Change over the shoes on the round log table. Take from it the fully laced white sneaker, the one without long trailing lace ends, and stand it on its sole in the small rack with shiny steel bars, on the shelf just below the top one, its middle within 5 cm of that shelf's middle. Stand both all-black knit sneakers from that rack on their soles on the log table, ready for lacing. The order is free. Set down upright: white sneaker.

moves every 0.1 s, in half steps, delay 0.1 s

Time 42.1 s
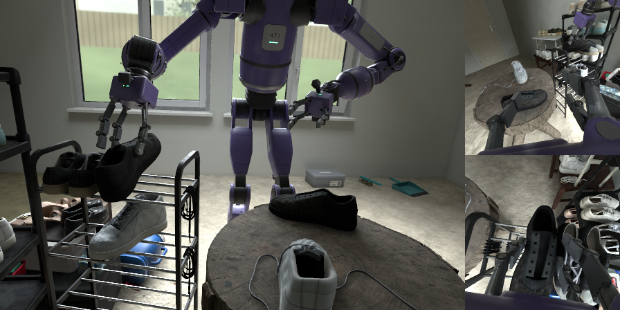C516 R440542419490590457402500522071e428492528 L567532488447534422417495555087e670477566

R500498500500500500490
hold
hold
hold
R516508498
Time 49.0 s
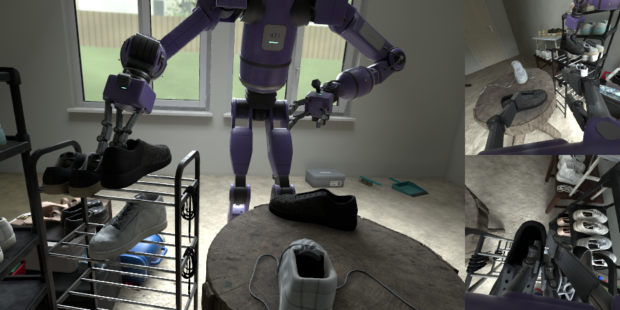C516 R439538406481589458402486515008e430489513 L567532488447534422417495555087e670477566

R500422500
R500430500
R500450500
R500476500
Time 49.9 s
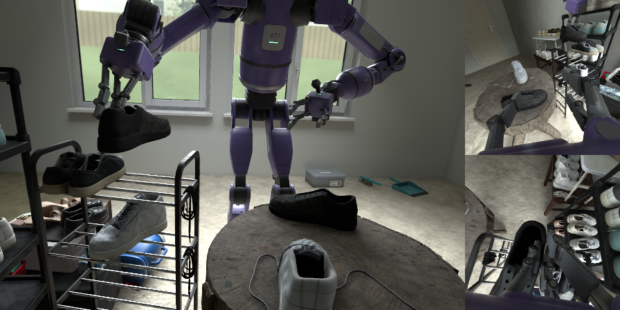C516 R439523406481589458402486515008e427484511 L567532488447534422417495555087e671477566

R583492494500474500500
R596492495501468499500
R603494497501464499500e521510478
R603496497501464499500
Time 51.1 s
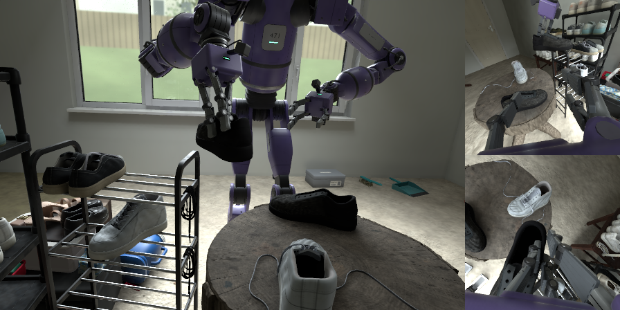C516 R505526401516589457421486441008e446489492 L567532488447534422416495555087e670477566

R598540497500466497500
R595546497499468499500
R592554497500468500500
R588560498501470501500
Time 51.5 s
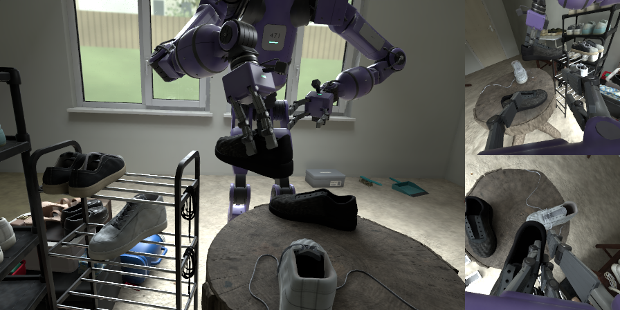C516 R527536400528589463439486422008e458492486 L567532488447534422416495555087e670477566

R583564497500472500500
R581568497500472500500e566516483
R579570499501472499500
R576572499501474499500
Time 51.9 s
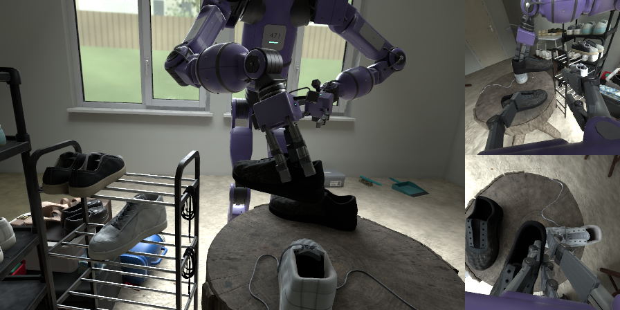C516 R546551399535589470459486410008e472495481 L567532488447534422416495555087e671477566

R564574497500480500500
R548578499500484500500
R527572501500490500500
R510562501500496503500
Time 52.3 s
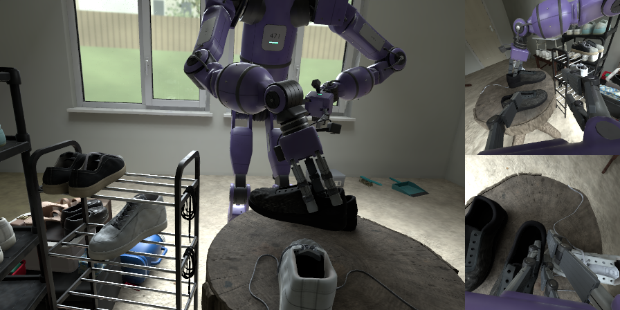C516 R560568398541588476473486405008e486496479 L567532488447534422416495555087e671477566

R501548499
R500534500
R499518501
R499506501
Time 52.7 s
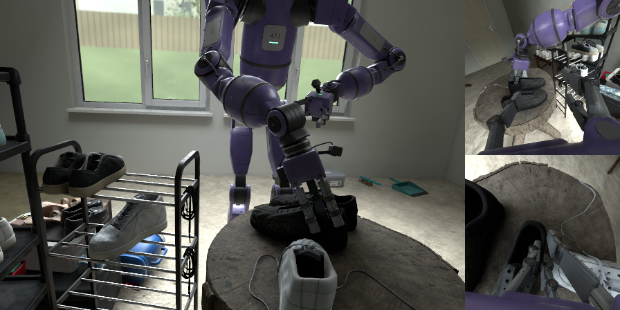C516 R561577398540589476474486404008e491496479 L567532488447534422416495555087e671477566

hold
hold
R496502501500500500536
hold
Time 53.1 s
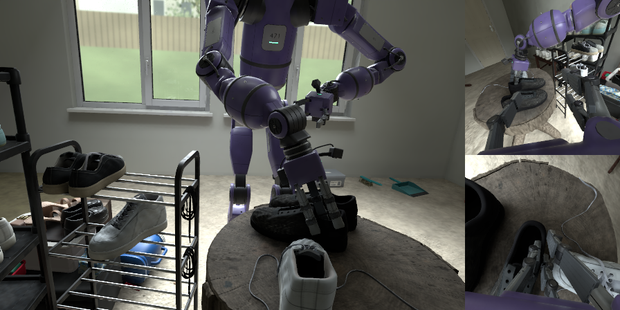C516 R561577398539589476474485404008e490496479 L567532488447534422417495555087e671477566

R497502500
hold
hold
R503498500501500499500
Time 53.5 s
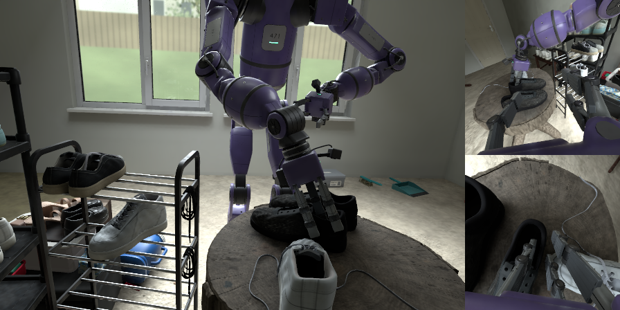C516 R560578398539589476474486404043e490496479 L567532488447534422417495555087e671477566

hold
hold
R497486500
R494462503
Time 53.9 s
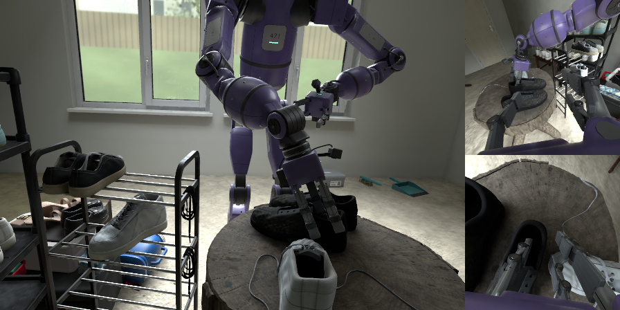C516 R560577399540589477474486404044e490496479 L567532488447534422417495555087e671477566

R489438506e460498504
R482422510e452496504
R475414515
R462416522
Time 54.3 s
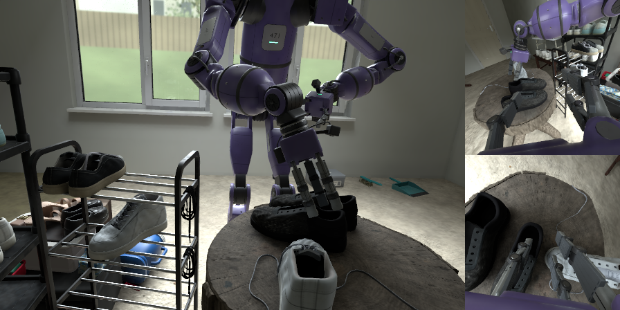C516 R556560401540589476474486405044e478495480 L567532488447534422417495555087e670477566

R450422529
R440430534
R438438535
R443446534
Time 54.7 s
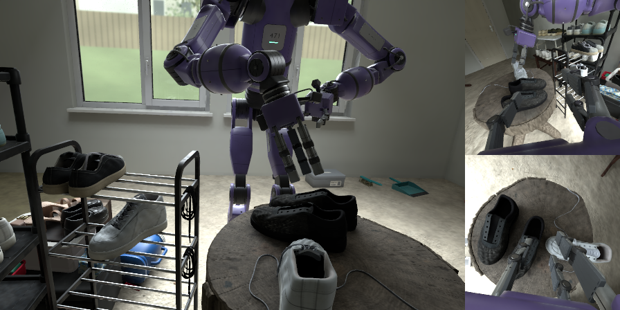C516 R544544408540589476474486405044e461492484 L567532488447534422417495555087e670477566

R450452529e448490519
R458460523
R471474516
hold
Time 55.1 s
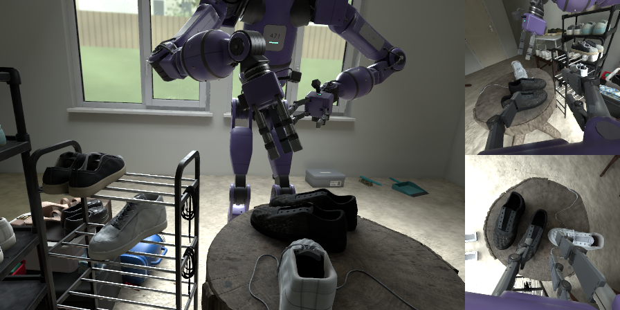C516 R535535414540589476474486405044e451490488 L567532488447534422417495555087e671477566

R499500501
hold
hold
hold
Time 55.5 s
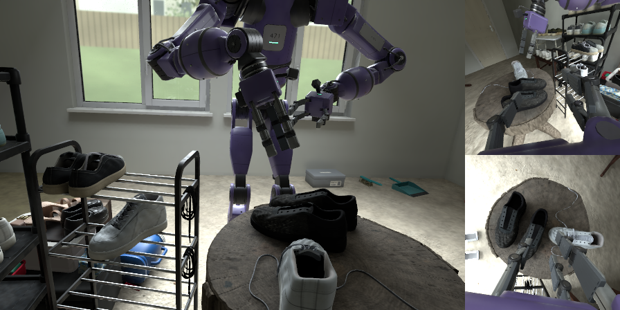C516 R535535414540589477474486404044e451490488 L567532488447534422417495555087e671477566

hold
hold
hold
hold
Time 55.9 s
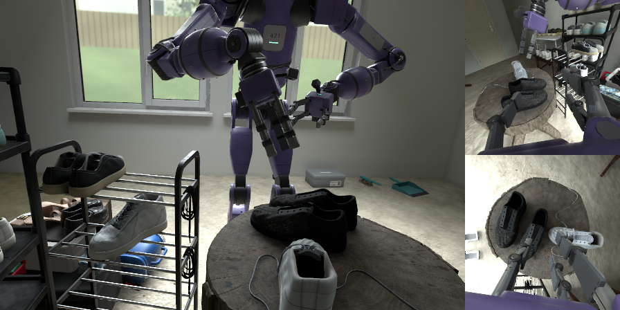C516 R535535414540589477474486404044e451490488 L567532488447534422417495555087e671477566

hold
hold
hold
hold
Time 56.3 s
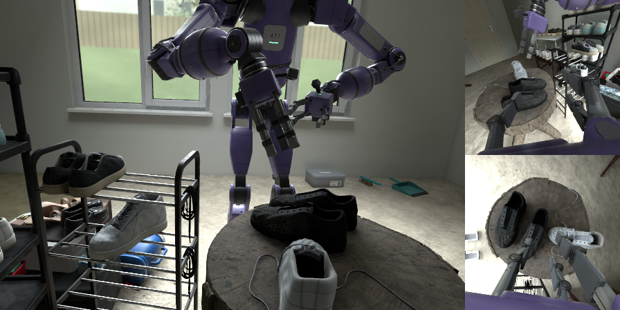C516 R535535414540589477474486404044e451490488 L567532488447534422417495555087e671477566

done
